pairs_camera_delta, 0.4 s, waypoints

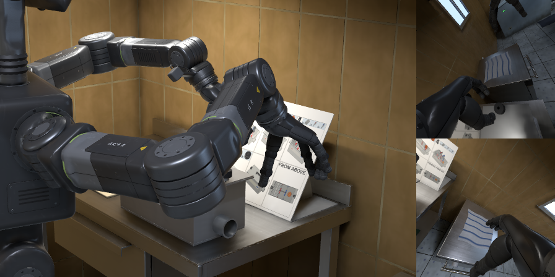R 154 71 1317, -1 96 29, 87 -13 47, 96, tips 15 -12 123, 21 106 124, 4 106 125, -13 107 122, -28 104 102. L 41 10 1603, -1 96 29, -91 -13 39, 42, tips 15 -18 124, 24 -75 125, 7 -75 125, -10 -41 65, -22 -39 59. Base. Camera 723, 1 -96 -29

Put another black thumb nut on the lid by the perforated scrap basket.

R: position x=+2 y=+1 z=-2 rotation rx=+0.0 ry=+0.0 rz=-0.1 thumb thumb_x=+0 thumb_y=+0 thumb_z=+0 | L: position x=+2 y=+1 z=-2 grip=-1 thumb thumb_x=-1 thumb_y=+0 thumb_z=+0 index index_x=+0 index_y=+0 index_z=+0 middle middle_x=+0 middle_y=+0 middle_z=+0 ring ring_x=+0 ring_y=+0 ring_z=+0 little little_x=+0 little_y=+0 little_z=+0 | base forward=-1 left=+19 turn_left=+3.3
